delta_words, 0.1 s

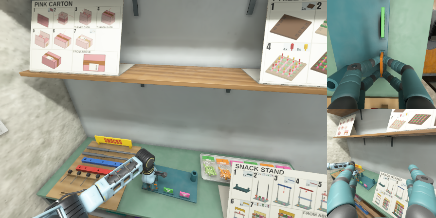R 451 303 44, -37 5 93, 93 0 38, 112, tips 19 -66 131, 19 66 131, -19 66 131, -19 -66 131. L -61 720 396, 9 99 4, -23 6 -97, 0, tips 19 8 131, 19 -9 131, -19 -8 131, -19 8 130. Base. Head 20 32. Camera 775, 0 53 85, 100 0 0

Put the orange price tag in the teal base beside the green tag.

R right 0t500500499i500500499r500500500 L down 4 tipright 2t500486494i500525485m500523488r500479488 B500500500 E500500
